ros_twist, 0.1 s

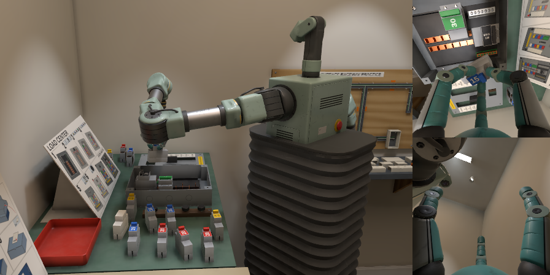R 204 -202 346, -1 15 99, 90 -43 8, 142, tips 0 -82 147, 71 41 147, -71 41 147. L 442 391 174, 3 10 -99, 28 95 10, 22, tips 0 18 145, 17 -9 145, -17 -9 145. Base. Camera -682 1128 604, 71 -64 -29, -66 -75 1

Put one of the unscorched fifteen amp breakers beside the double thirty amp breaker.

right_twist: {linear: {x: 0.000, y: 0.000, z: 0.000}, angular: {x: 0.00, y: 0.00, z: 0.00}}
right_gripper: {position: 0.142}
right_thumb: {thumb_x: 0.000, thumb_y: 0.000, thumb_z: 0.000}
right_index: {index_x: 0.000, index_y: 0.000, index_z: 0.000}
right_middle: {middle_x: 0.000, middle_y: 0.000, middle_z: 0.000}
left_twist: {linear: {x: -0.191, y: -0.019, z: 0.006}, angular: {x: 0.08, y: 0.05, z: 2.01}}
left_gripper: {position: 0.007}
left_thumb: {thumb_x: 0.000, thumb_y: 0.000, thumb_z: 0.000}
left_index: {index_x: 0.000, index_y: 0.000, index_z: 0.000}
left_middle: {middle_x: 0.000, middle_y: 0.000, middle_z: 0.000}
cmd_vel: {linear: {x: 0.000, y: 0.000}, angular: {z: 0.00}}
